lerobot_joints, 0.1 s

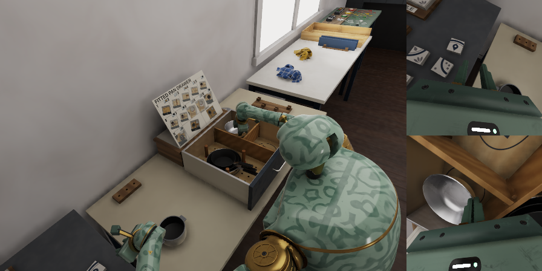R joints 65 48 -48 65 82 -98 -5, 611 -484 834, 21 -18 -96, -67 69 -27, 2. L joints 75 73 -72 122 62 -84 -86, 552 385 948, 68 21 -70, 26 -96 -3, 28. Torso joints 271. Base. Camera 16 509 1768, 52 -58 -63, -79 -61 -8
{"right_j1.pos": 65.2, "right_j2.pos": 48.3, "right_j3.pos": -48.5, "right_j4.pos": 65.1, "right_j5.pos": 81.6, "right_j6.pos": -98.3, "right_j7.pos": -5.4, "right_grip.pos": 2, "left_j1.pos": 75.3, "left_j2.pos": 73.4, "left_j3.pos": -72.5, "left_j4.pos": 121.6, "left_j5.pos": 61.8, "left_j6.pos": -83.7, "left_j7.pos": -85.6, "left_grip.pos": 26, "t1.pos": 271.4, "forward.pos": 0.0, "left.pos": 0.0, "turn_left.pos": 0.0}

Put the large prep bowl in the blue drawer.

{"right_j1.pos": 64.3, "right_j2.pos": 48.4, "right_j3.pos": -48.5, "right_j4.pos": 65.5, "right_j5.pos": 80.6, "right_j6.pos": -97.0, "right_j7.pos": -5.5, "right_grip.pos": 0, "left_j1.pos": 75.3, "left_j2.pos": 73.4, "left_j3.pos": -72.5, "left_j4.pos": 121.6, "left_j5.pos": 61.8, "left_j6.pos": -83.7, "left_j7.pos": -85.6, "left_grip.pos": 26, "t1.pos": 271.4, "forward.pos": 0.0, "left.pos": 0.0, "turn_left.pos": 0.0}
